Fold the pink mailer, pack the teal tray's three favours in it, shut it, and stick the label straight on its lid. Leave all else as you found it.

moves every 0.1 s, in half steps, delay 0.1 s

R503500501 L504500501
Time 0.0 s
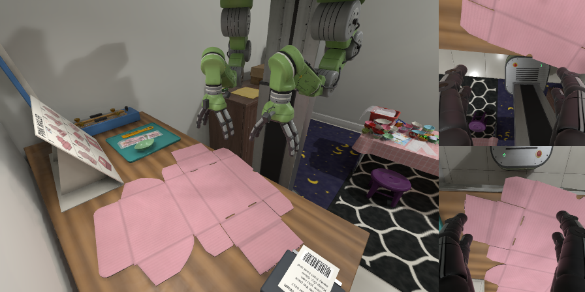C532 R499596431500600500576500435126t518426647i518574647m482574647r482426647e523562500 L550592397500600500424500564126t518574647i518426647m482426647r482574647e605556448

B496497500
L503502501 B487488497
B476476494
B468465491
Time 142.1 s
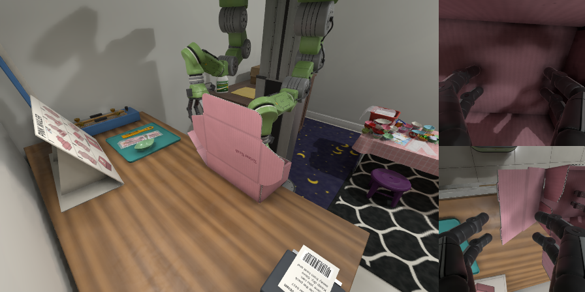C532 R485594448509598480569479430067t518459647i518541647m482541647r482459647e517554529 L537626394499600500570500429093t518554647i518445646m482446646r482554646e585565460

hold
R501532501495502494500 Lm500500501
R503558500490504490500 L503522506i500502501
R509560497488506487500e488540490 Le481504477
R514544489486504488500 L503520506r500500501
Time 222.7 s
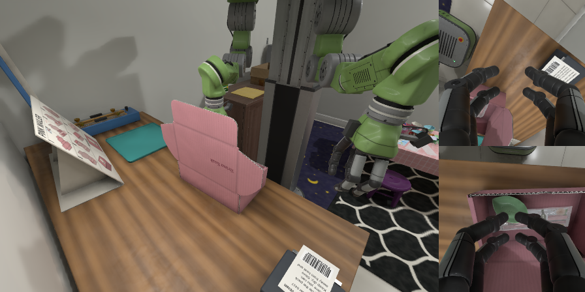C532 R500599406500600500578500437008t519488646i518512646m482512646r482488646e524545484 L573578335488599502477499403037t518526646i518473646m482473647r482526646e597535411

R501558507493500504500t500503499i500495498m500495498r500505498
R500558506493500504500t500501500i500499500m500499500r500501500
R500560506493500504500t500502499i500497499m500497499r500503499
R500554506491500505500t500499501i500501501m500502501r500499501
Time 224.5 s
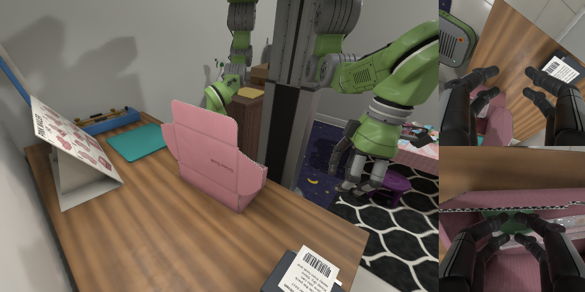C532 R500618406494600493577500437006t519489647i518511646m482511647r482489647e526556489 L573578335488599502477499403037t518526646i518473646m482473647r482526646e597535411

R503512506
R503512506
R503512506
R501512504
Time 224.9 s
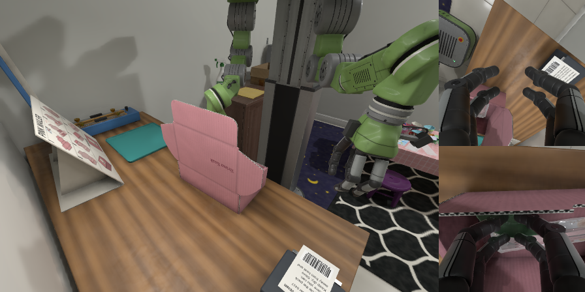C532 R500620406494600493578500437006t519489647i518511646m482511647r482490646e526556488 L573578335488599502477499403037t518526646i518473646m482473647r482526646e597535411

R500500506 L501500507
R501496507r500498501
hold
L501500507
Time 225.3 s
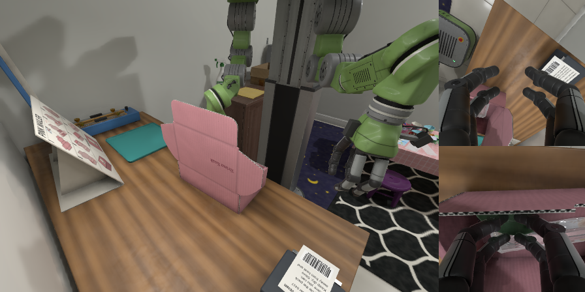C532 R499620406494600493578500437006t519489647i518511646m482511647r482489647e526556488 L573578335488599502477499403037t518526646i518473646m482473647r482526646e597535411

hold
hold
hold
R497500500488500508500
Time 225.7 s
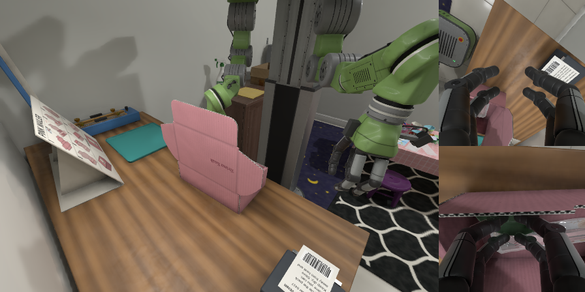C532 R500620406494600493578500437006t519489647i518511646m482511647r482489647e526556489 L573578335488599502477499403037t518526646i518473646m482473647r482526646e597535411

R494498497480500516500
R497504497481500515500
R497508500486500511500
R499514501
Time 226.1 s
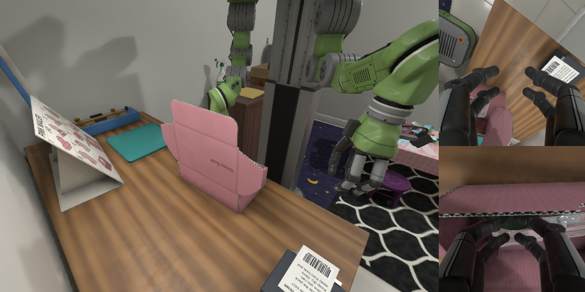C532 R498620404486598483578500437006t519489647i518511646m482511647r482489647e528559493 L573577335488599502477499403037t518526646i518473646m482473647r482526646e597535411

R500516500
R497512494
R496508493
R495508491
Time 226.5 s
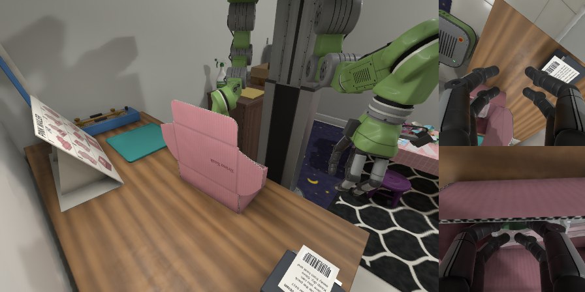C532 R497622403484597480577500437006t519489647i518511646m482511646r482489646e528561494 L573577335488599502477499403037t518526646i518473646m482473647r482526646e597535411

R495506489
R495506489
R495506489
R493506490
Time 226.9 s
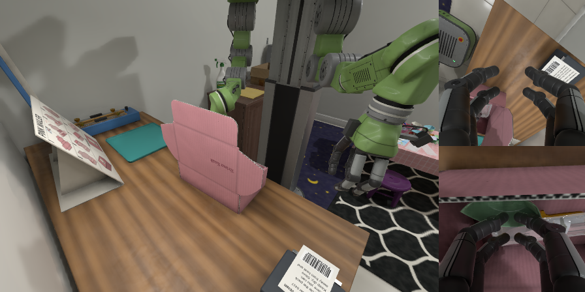C532 R496622399484597480578500437006t519489647i518511646m482511646r482489646e527560490 L573578335488599502477499403037t518526646i518473646m482473647r482526646e597535411

R495504491m500501501
R497504497
hold
hold
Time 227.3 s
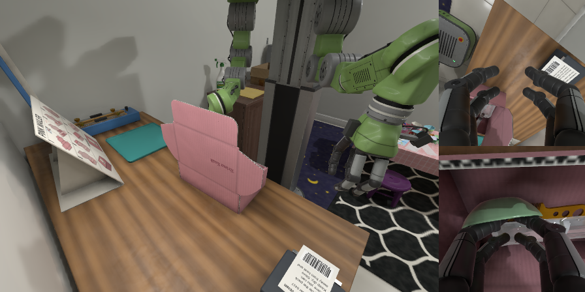C532 R495622396484597480578500437006t519489647i518511646m482511647r482489647e526559487 L573578335488599502477499403037t518526646i518473646m482473647r482526646e597535411

hold
R499502501499500501500i500501501
R496502493497500503500
R495502491i500502501
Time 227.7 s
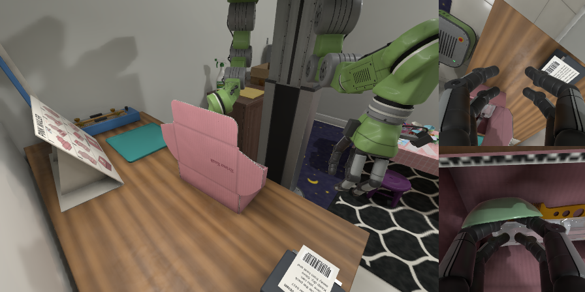C532 R494622396484597480578500437006t519489647i518510646m482511647r482489647e526559487 L573577335488599502477499403037t518526646i518473646m482473647r482526646e597535411

R493500490497500503500
R495500491
R496500493496500501500
R499500496
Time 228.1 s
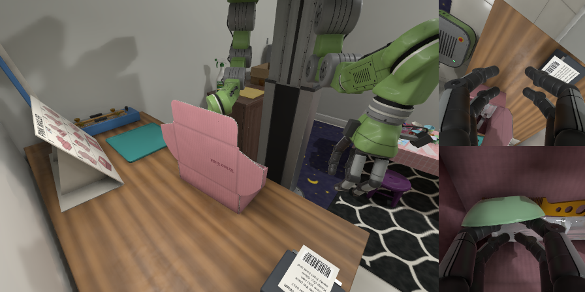C532 R493622393482596479578501437007t519489647i518511647m482512647r482489647e525559485 L573578335488599502477499403037t518526646i518473646m482473647r482526646e597535411

hold
Ri500499500
hold
hold
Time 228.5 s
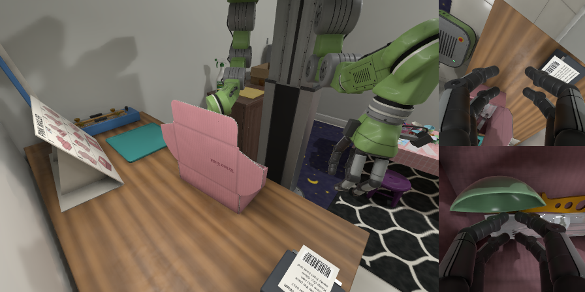C532 R492622392482596477578500437007t519489647i518512647m482512647r482489647e525559485 L573578335488599502477499403037t518526646i518473646m482473647r482526646e597535411

R501494507
R501488507501500499500
R503486506
R501486504501500499500
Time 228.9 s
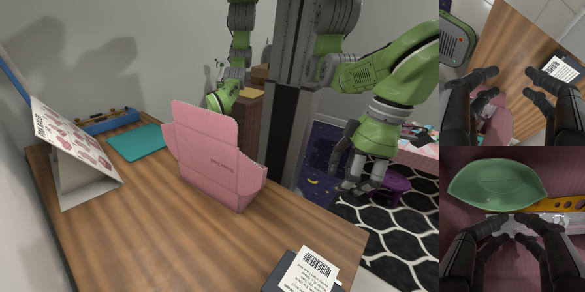C532 R492621392482596478578500437007t519489647i518511647m482512647r482489647e525558485 L573578335488599502477499403037t518526646i518473646m482473647r482526646e597535411

R503486506504500499500
R503484506
R505476509504500496500
R508464514507500493500
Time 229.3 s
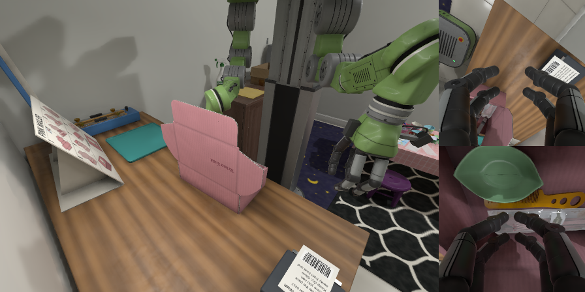C532 R492617392483596480577501437007t519489647i518511647m482512647r482489647e525557484 L573578335488599502477499403037t518526646i518473646m482473647r482526646e597535411

R512446519512500492500
R516434523516500488500
R519428526517500486500
R518432525516500488500
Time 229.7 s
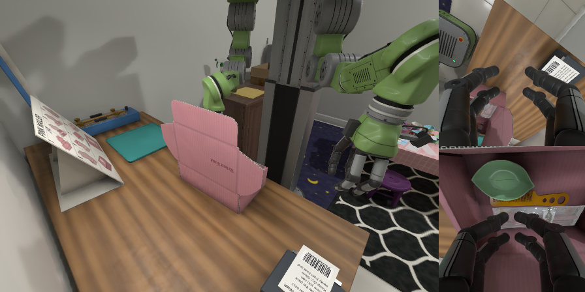C532 R495607395489598487578500437007t519489647i518511647m482512647r482489647e524551482 L573578335488599502477499403037t518526646i518473646m482473647r482526646e597535411

R512458519512500492500
hold
R501500507
hold
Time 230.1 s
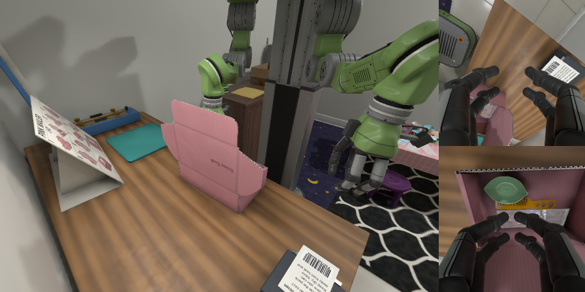C532 R497597398495600494578500437007t519489647i518511647m482512647r482489647e523544480 L573578335488599502477499403037t518526646i518473646m482473647r482526646e597535411

R503500506
R503492506e484486468 L501492507e487490471
R503478506e485474470 L501478507e487476471
R501472507e485464470 L501470507e487470471
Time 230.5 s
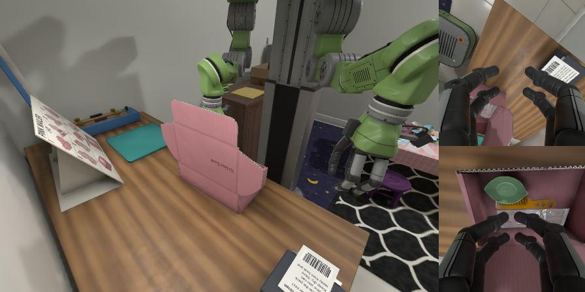C532 R497595398495600494577500437007t519489647i518511647m482512647r482489647e523541479 L573576335488599502477499403037t518526646i518473646m482473647r482526646e597533411

R503478509e485470470 L503476509e485476470
hold
hold
hold
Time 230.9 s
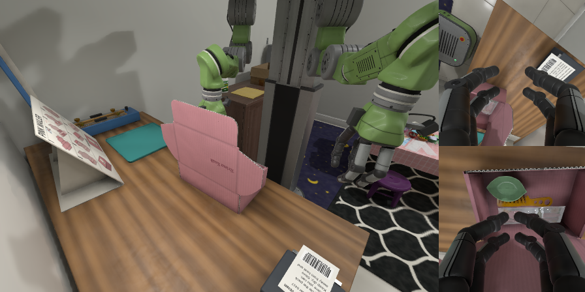C532 R497591398495600494577500437007t519489647i518511647m482512647r482489647e523538479 L573572335488599502477499403037t518526646i518473646m482473647r482526646e597530411

hold
hold
B498501502
B490508510
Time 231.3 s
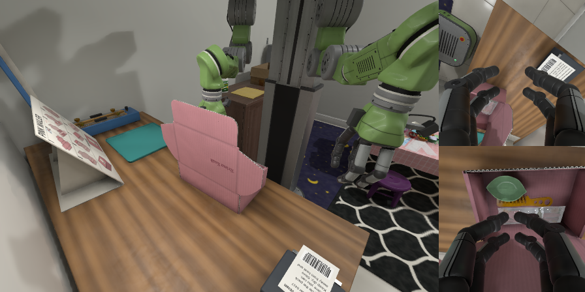C532 R497592398495600495577500437007t519489647i518511647m482512647r482489647e523538479 L573572335488599502477499403037t518526646i518473646m482473647r482526646e597530411

B479516523
B470522531
B470522531
B479517522
